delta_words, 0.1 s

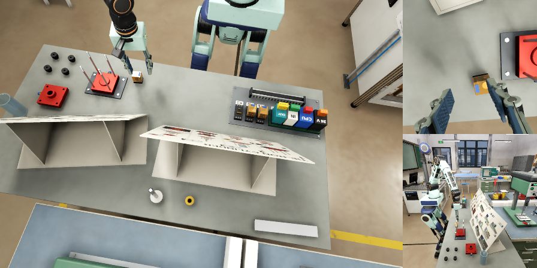R -186 686 540, 1 100 1, -100 1 -2, 57. Base. Camera 778, 5 92 39, 100 -5 0

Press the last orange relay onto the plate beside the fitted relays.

R left 21 down 14 away 7 cw 3 B500500500
